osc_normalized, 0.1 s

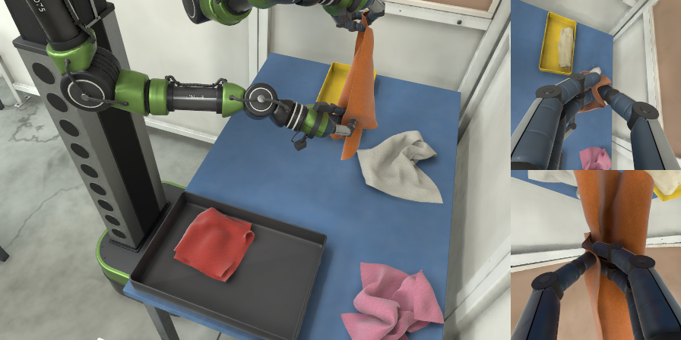R 620 42 237, 58 71 -40, -78 63 -1, 0, tips 0 -7 145, 12 4 147, -12 3 147. L 601 66 477, 26 67 -69, 94 0 35, 0, tips 0 6 145, 12 -3 146, -12 -4 148. Base. Camera 682 -713 892, -24 61 -75, 93 37 0

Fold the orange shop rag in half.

[-0.011, -0.051, -0.010, -0.059, -0.002, 0.021, 1.00, 0.000, 0.000, 0.000, 0.000, 0.000, 0.000, 0.000, 0.000, 0.000, -0.009, 0.018, -0.024, -0.035, -0.006, -0.016, 1.00, 0.000, 0.000, 0.000, 0.000, 0.000, 0.000, 0.000, 0.000, 0.000, 0.000, 0.000, 0.000]
